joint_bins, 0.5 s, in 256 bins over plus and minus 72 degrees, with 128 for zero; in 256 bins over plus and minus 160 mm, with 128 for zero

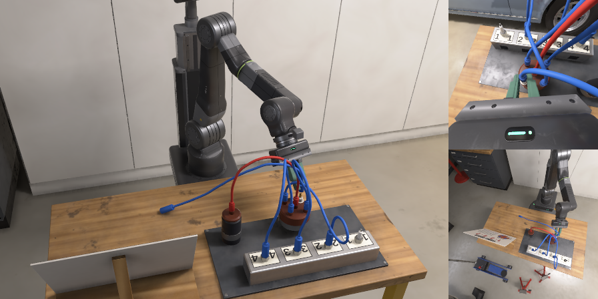R joints -28 16 89 -14 37 21, 591 176 146, 62 17 -76, 27 -96 0, 15. Torso joints 233. Base. Camera 1556 -281 1043, -78 19 -59, 23 97 0

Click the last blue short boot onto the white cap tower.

128 129 131 127 124 129 0 128 128 128 128
